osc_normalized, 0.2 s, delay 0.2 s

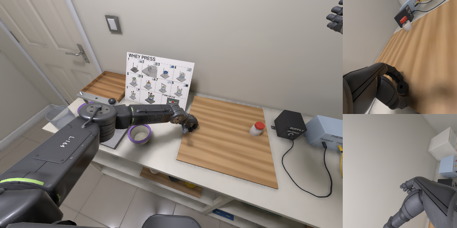R 518 -313 1444, 96 29 0, 28 -90 -33, 81, tips 13 -10 103, 18 89 104, 3 90 105, -11 90 102, -24 88 86. L 559 -77 885, 0 0 -100, -57 82 0, 41, tips 12 -13 104, 20 -66 106, 5 -66 105, -8 -34 55, -18 -32 50. Base. Camera 132 2 1493, 66 4 -75, 5 -100 0

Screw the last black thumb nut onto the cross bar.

[0.000, 0.000, 0.000, 0.000, 0.000, 0.000, -1.00, 0.000, 0.000, 0.000, 0.000, 0.000, 0.000, 0.000, 0.000, 0.000, 0.000, 0.000, 0.000, 0.000, 0.000, 0.000, 0.000, 0.000, 0.000, 0.000, 0.000, 0.000, 0.29, 0.006, -0.050, 0.000, -0.005, 0.059, -0.004, -0.001, 0.054, 0.000, 0.000, 0.000, 0.000, 0.000, 0.000, 0.000, 0.000, 0.000, 0.000]
